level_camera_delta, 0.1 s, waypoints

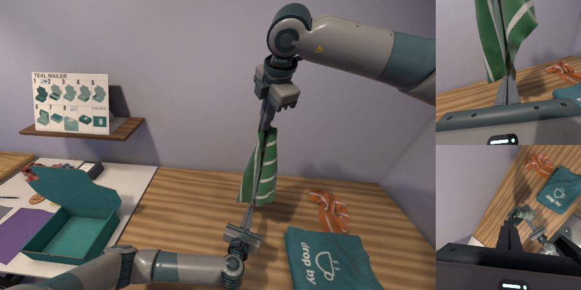R 143 263 462, 4 95 31, 31 28 -91, 2. L 138 660 424, 37 19 91, 93 1 -38, 2. Base. Head 8 36. Camera 1673, 0 59 81, 100 0 0

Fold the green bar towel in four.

R501503495500495498499 L453493482500523499498 B500500500 E499501
